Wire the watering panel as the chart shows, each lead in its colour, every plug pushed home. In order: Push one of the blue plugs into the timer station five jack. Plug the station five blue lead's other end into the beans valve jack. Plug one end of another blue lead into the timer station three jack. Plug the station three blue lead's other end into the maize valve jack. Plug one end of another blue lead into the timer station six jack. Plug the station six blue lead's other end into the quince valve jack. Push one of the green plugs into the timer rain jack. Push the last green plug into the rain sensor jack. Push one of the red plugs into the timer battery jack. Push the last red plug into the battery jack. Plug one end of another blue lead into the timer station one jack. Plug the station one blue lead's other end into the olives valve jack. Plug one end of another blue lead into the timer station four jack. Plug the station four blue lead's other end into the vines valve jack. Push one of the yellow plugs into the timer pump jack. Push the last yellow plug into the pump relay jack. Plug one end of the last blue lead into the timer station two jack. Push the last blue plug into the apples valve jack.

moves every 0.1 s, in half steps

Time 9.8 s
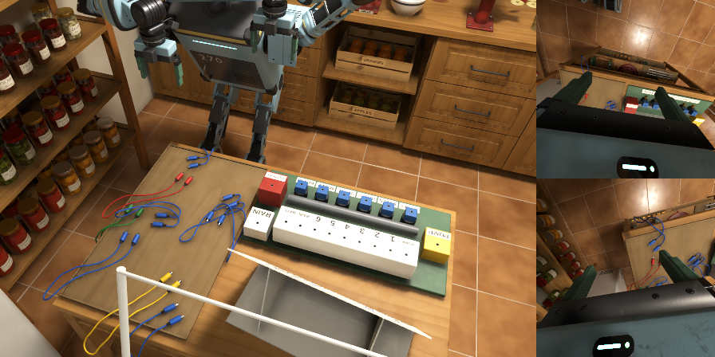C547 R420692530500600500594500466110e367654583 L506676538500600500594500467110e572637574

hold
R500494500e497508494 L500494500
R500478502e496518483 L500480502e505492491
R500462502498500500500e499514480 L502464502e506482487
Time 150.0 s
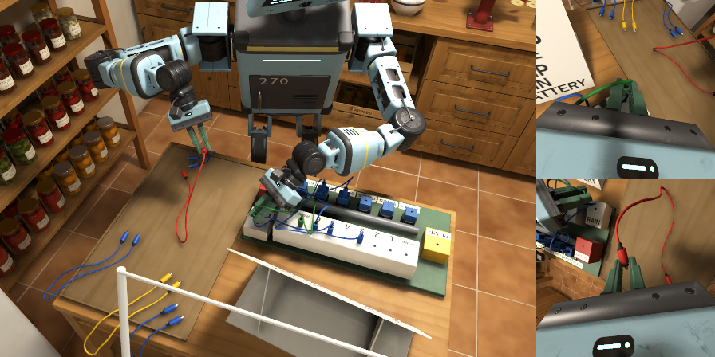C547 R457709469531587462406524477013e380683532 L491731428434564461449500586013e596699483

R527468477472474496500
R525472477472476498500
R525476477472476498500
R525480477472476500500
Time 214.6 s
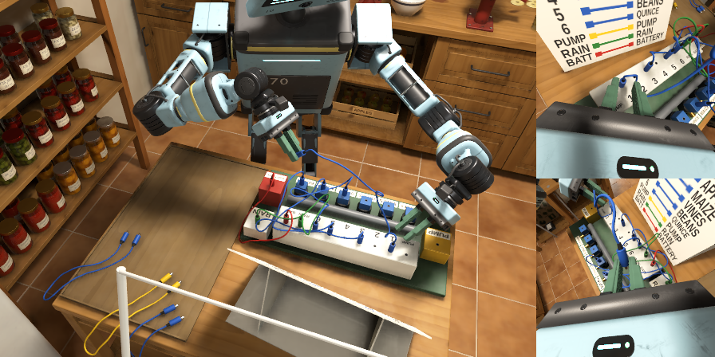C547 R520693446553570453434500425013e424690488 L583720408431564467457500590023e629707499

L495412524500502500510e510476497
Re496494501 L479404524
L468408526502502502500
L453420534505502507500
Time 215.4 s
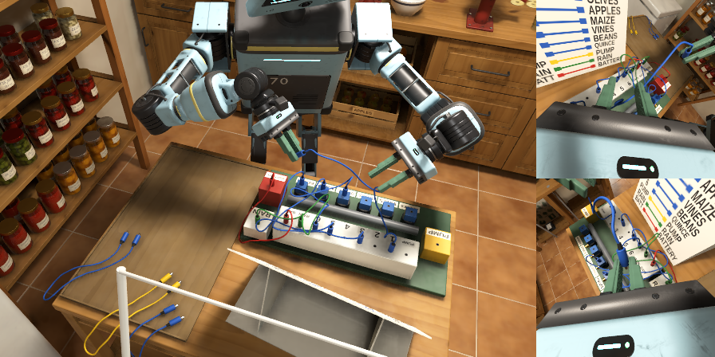C547 R520693446553570453434500425013e423689488 L561692426419555479463481591033e629703498

L409486569521510529500
L409486569521510529500
L411484567521508527500
L417486562521508525500
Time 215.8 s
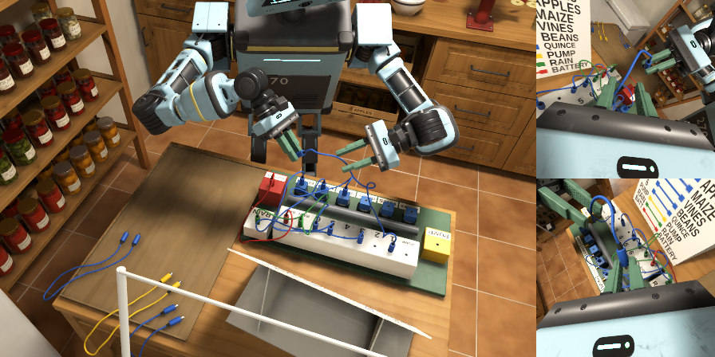C547 R520693446553570453434500425013e423689488 L542689441409540491475461589033e625711499

L428488555517508524500
L451492536512506518500
L475494519507502509500
L489498509
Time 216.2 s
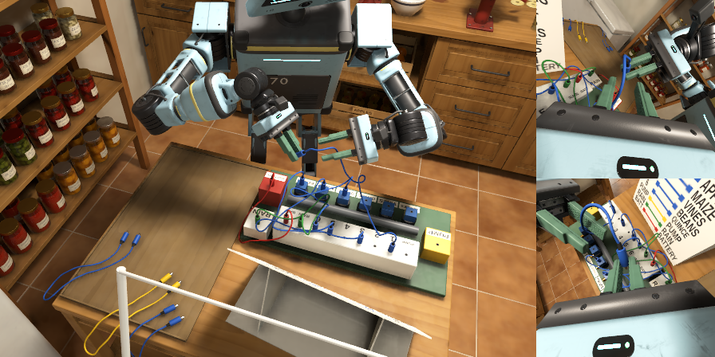C547 R520693446553570453434500425013e423689488 L532687448405530497482452586033e621716499

hold
L500500500
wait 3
L488498496502500502500
L475496491
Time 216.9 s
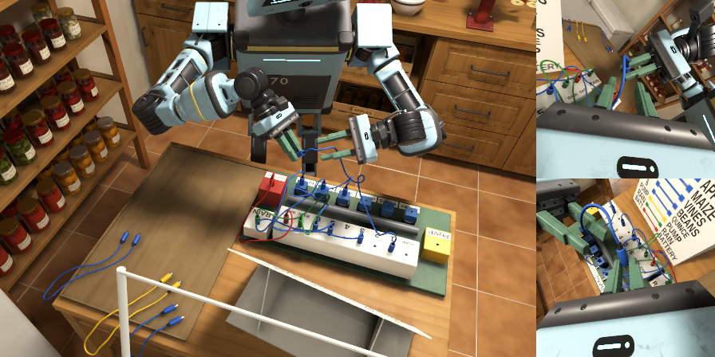C547 R520693446553570453434500425013e423689488 L532687448405530497482452586033e621717499

L460496485503500504500
L452496484505500507500e456506480
L457500490505500507500
L468504496
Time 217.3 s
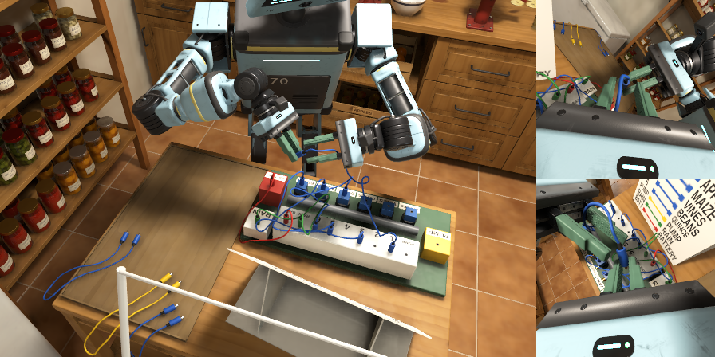C547 R519693446553570453434500425013e423689488 L522686445403526498485448584033e613718495

L484504500
L494502499
L498502500
hold
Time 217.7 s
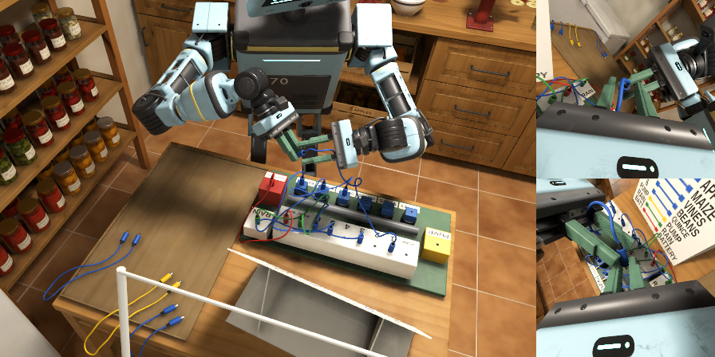C547 R520693446553570453434500425013e423689488 L520687444403525498485448584033e612718495

L500500500500500500466
hold
hold
hold
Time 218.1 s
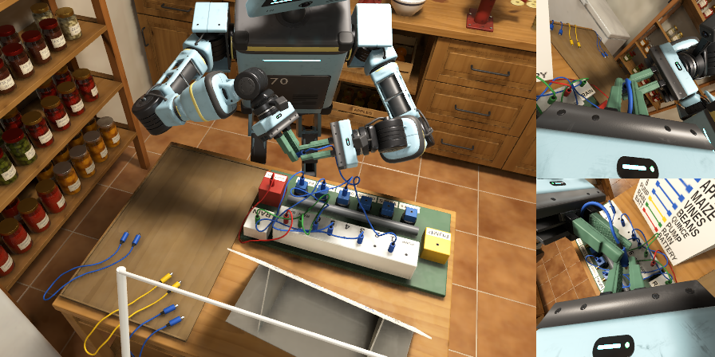C547 R520693446553570453434499425013e423689488 L520687444403525498485448584013e612718495

R500500500500500500515
hold
hold
hold
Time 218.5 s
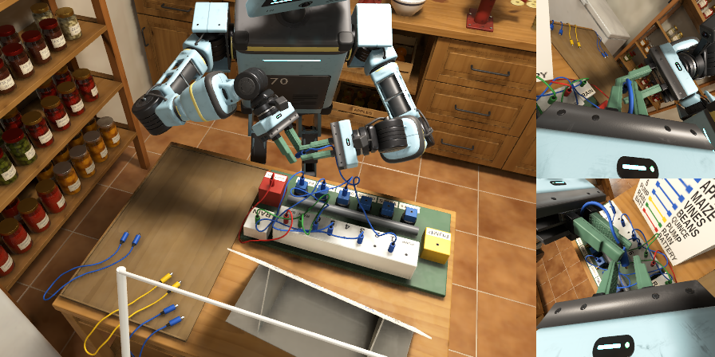C547 R520693446553570453434499425028e423689488 L520687444403525498485448584012e612718495

hold
hold
R489494509 L506494497
R474488517502500500503 L517488494
R449486520506506501500 L529486494497498496500
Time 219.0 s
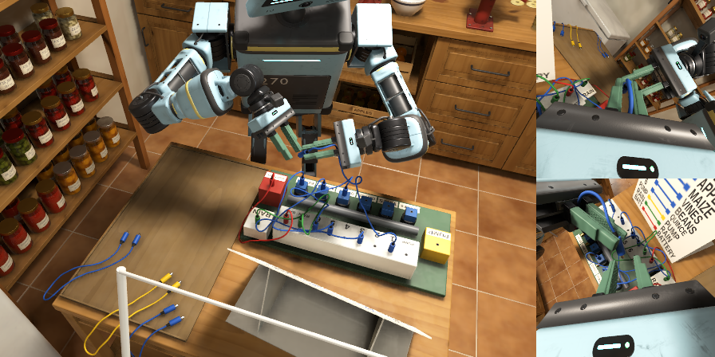C547 R516691448553571453433500425031e421688489 L523685443403526498484448584012e612717495

R427492517510512501500 L539492495491496489500
R410506507518518502500 L547506498484496480500
R400518493524524505500 L548520502481494473500
R395524485526528505500 L550528502479492471500
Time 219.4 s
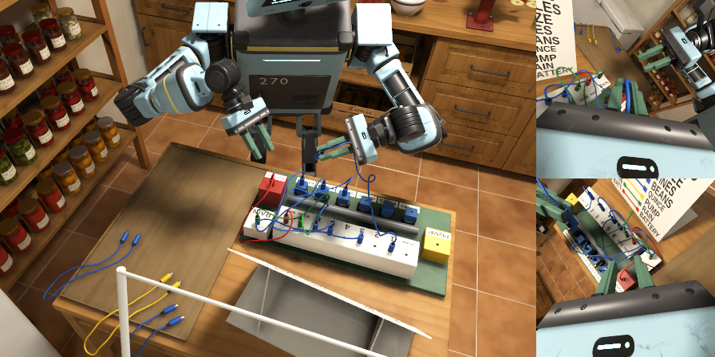C547 R499693449546577455425507435031e410688495 L531687443408538491475459588012e620713496

R393526484524528505500 L552530503480492469500
R395530487524528505500 L552530503478494469500
R395534487524528505500 L550528502478492469500
R395540487521530507500 L552530503479492471500
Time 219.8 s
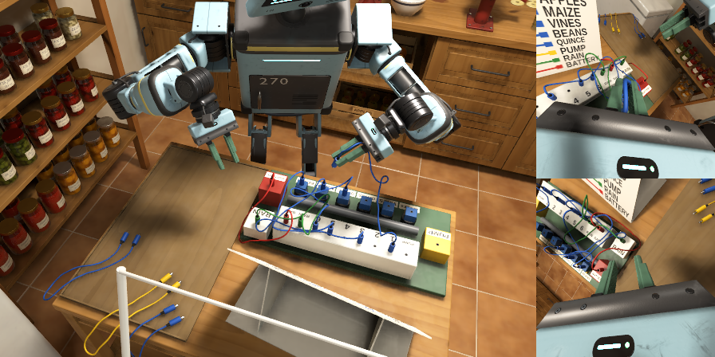C547 R473700445533587462411515457031e400688503 L544694444421557477462484591012e629709500

R393546484519532508500e463498540 L554532503481494473500
R395550487519532508500e467496536 L558542503485494478500
R395548487519530508500 L562554502488496482500
R397552487517530508500 L566568502495498491500
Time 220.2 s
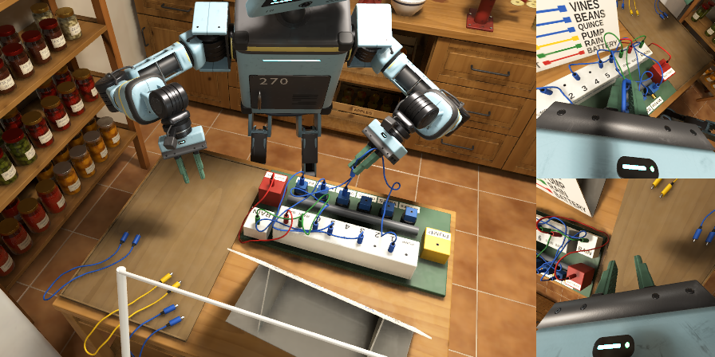C547 R450710442519593469403514480031e392688511 L557704445431565468458500591012e638709508

R397554485515532508500 L566574502
R401560487515532510500 L560580506
R403562488513530512500 L548576504
R405564488511530509500 L528566502
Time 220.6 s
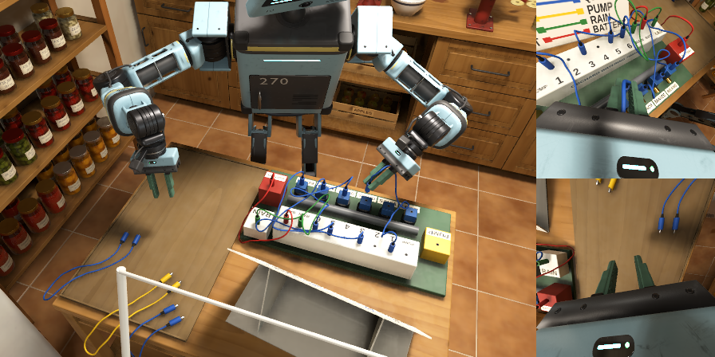C547 R428723440506597476400507505031e388690517 L568721446431565468457500590012e646713521

R405562488511530509500 L510554499
R415556489511526509500 L502534498
R431546491509522509500 L500516500
R458528495505514505500
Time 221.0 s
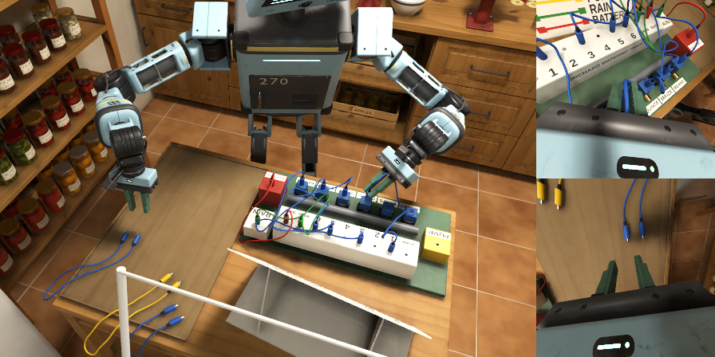C547 R411735438496599483403500523031e388692519 L569727446431565468457500590012e647716524

R480514497502506502500 L502502500
hold
L500500500
hold
R500500500
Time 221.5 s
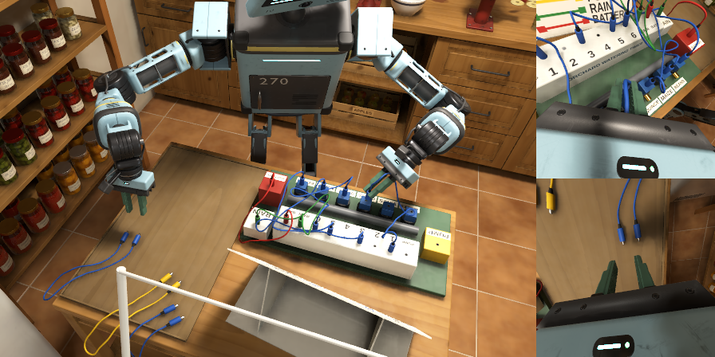C547 R410736437496599483403500524031e388693519 L569727446431565468457500590012e647716524

R500502498500500500497
R499514492 L501504506
R498530484 L503510510
R495552473500502500500 L504514515
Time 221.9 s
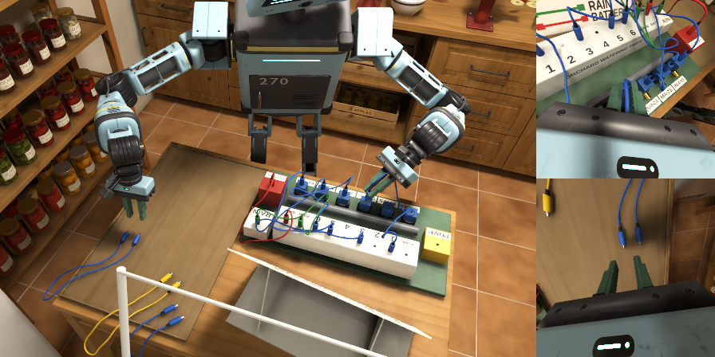C547 R410740435496599483403500525028e389694517 L569728447431565468457500590012e648716526

R492566465 L504516517
R496564471 L502516512
R498552484 L501514506
R499536496 L500516502
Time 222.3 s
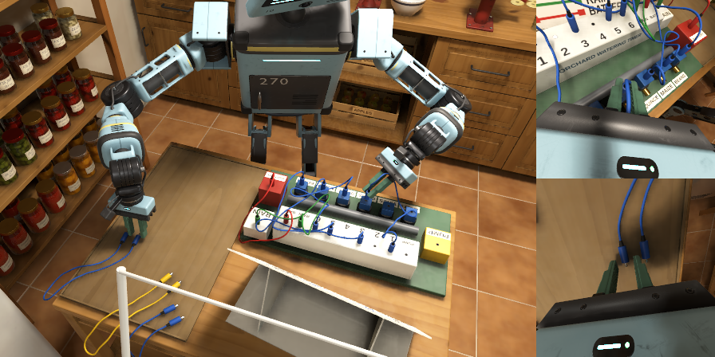C547 R409753430495599484403500525028e393699514 L570731449431565468458500591012e649716529

R500522498500500500472 L500518500
R500510500 L502516500
L500518500
hold
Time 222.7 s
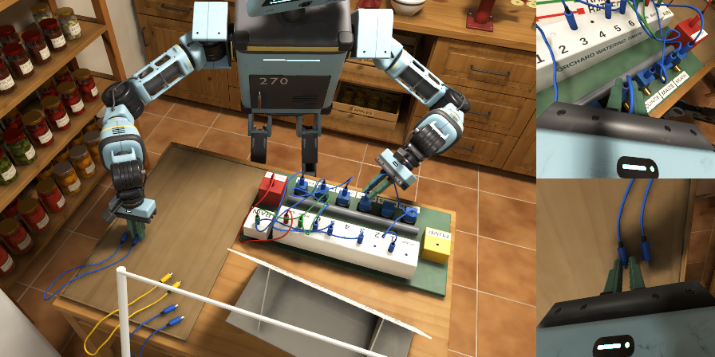C547 R409754430496599484403500525013e393700514 L570733450430564467457500591012e649717530

R500502498
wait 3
R500488498 L500516498
R500472498 L500518498
R500452498 L502522500
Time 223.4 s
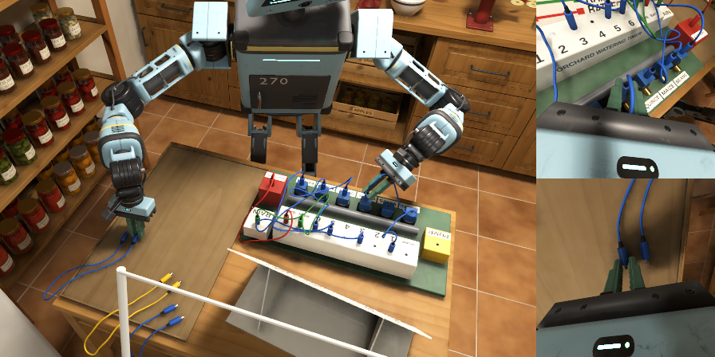C547 R409752430496599484403500525013e393699514 L570733449430564467458500591012e649717530

R500446498 L502524500
R500458498 L500522500
R500478498
R500492498
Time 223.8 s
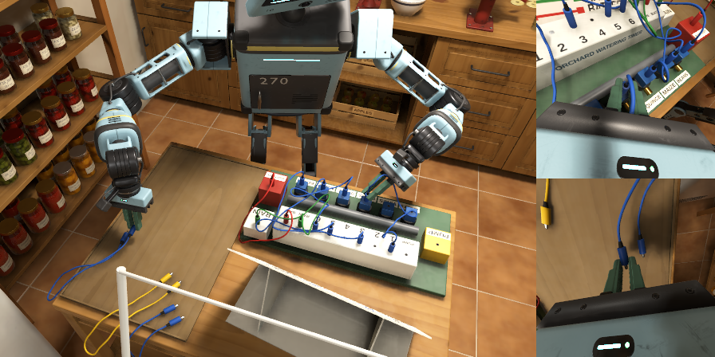C547 R409743430496599484403500525013e392696513 L570734450430563467458500591012e649717530

hold
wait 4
R502502496
hold
hold
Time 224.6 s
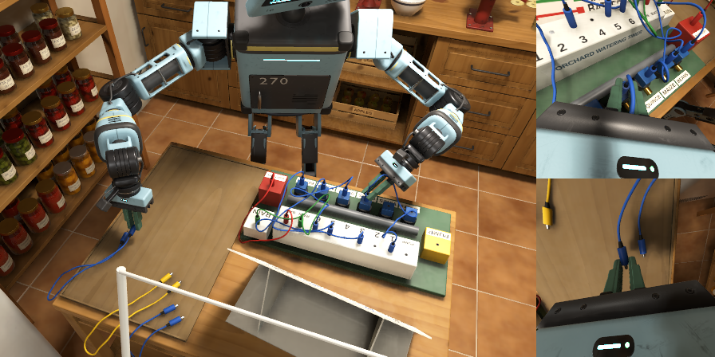C547 R409743430496599484403500525013e393696513 L570734450430564467458500591012e649717530

hold
R510488503496496499500 L500512500
R521474509492490497500e484486518 L502506500502500496511
R536456517489482493500 L502504500
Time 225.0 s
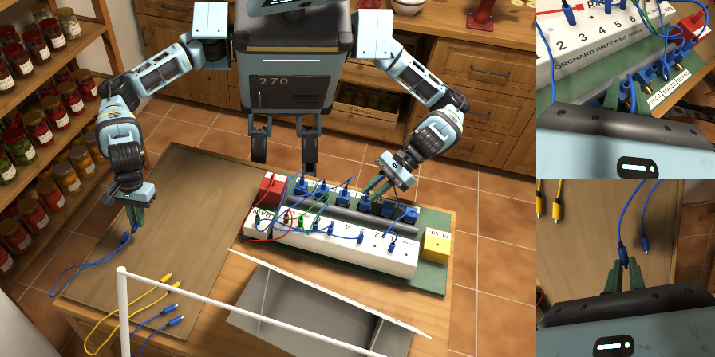C547 R411740431497598481402501522013e391695515 L570735450431565468458500591020e649717530

R550438522485476488500 L502496500
R559430528481472488500 L507488505
R561430528479472487500 L517476508
R563436528479472487500 L525458513
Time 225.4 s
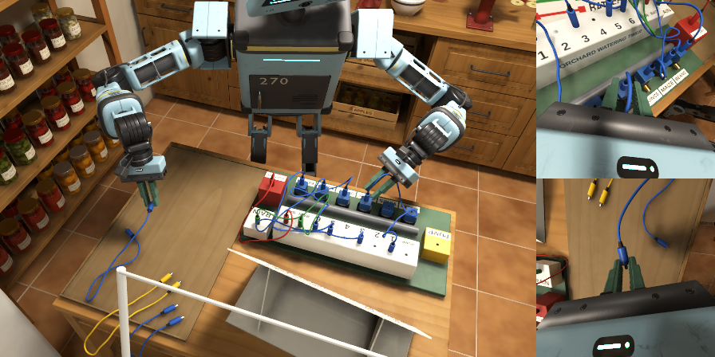C547 R425724437512594467401512499013e386691521 L572731451431565468457500590023e650715531

R563440528479472489500 L524438517
R561446528477472491500 L504424513
R561448528477472491500 L479416507500500500511
R561452528477472491500 L460412501
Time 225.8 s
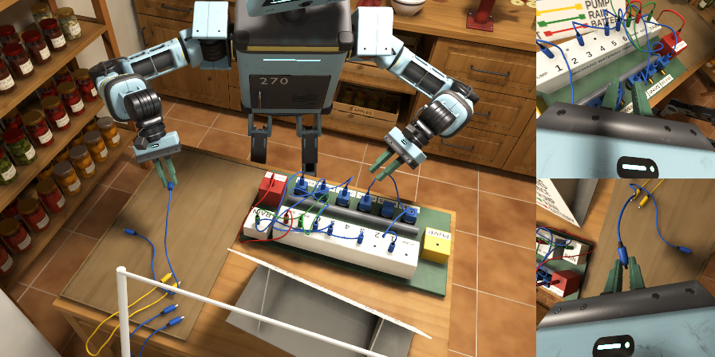C547 R436714442524587457404516479013e382689527 L573716453431565467457500590023e652709529

R561458528475474491500 L448414499502502502500
R561462528473474492500 L432430499505504507500
R561464528473474492500 L417452502511504511500
R561468528472476494500 L403474502514508518500
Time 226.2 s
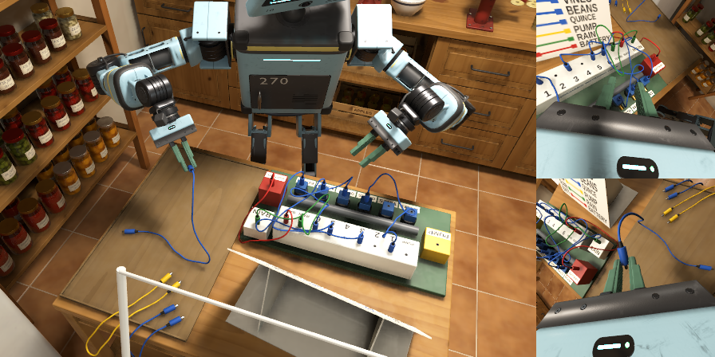C547 R451704449540574446412514455013e380688532 L556700453427562473460493591034e644708514

R561472528470478494500 L393490500518510520500
R561480528470478494500e492496519 L387496502519510523500
R561484528470478496500 L385496501519510525500
R560490522472482496500 L387496502519512525500
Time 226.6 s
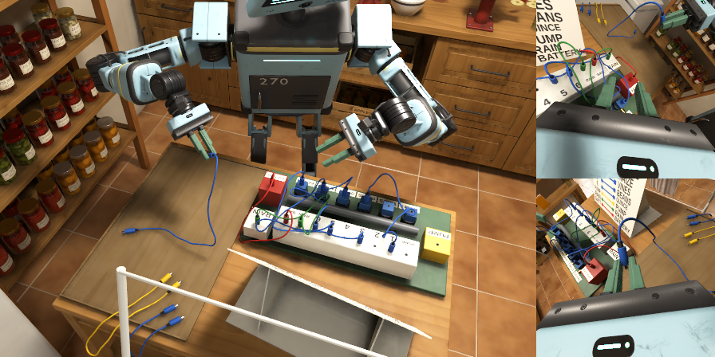C547 R465700455551560438421505439013e379688535 L531699453415551487470473592034e629714502

R555494513476484497500 L389496502519512525500
R544506500484490498500 L387496502519510523500
R532512488492494499500 L387496502519510523500
R518510488 L389494502519510523500
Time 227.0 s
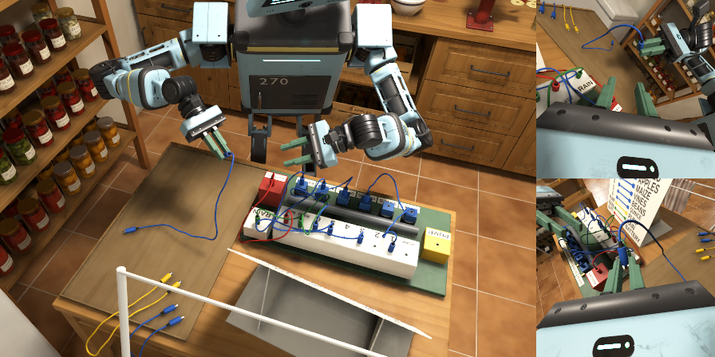C547 R473701454556553436425500434013e381692532 L507698454407537502484456588034e611719495

R507504495 L393494502519510525500
L405494502517508522500
R500500500 L421496502514508518500
L451498502509504511500
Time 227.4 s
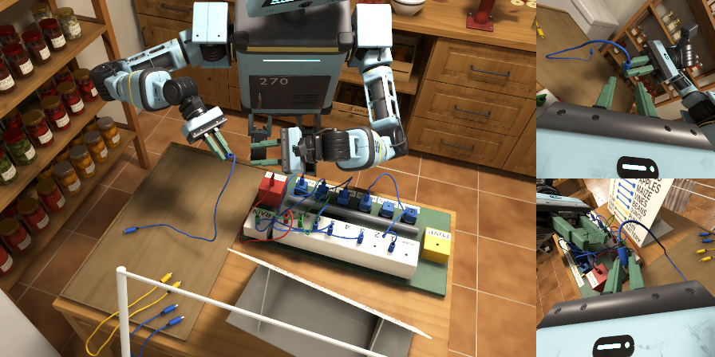C547 R474701454556553436425500434013e381693531 L489697454403523511496445584034e593722492

L478500499
L494500499
L500500500500500500500
L500500500
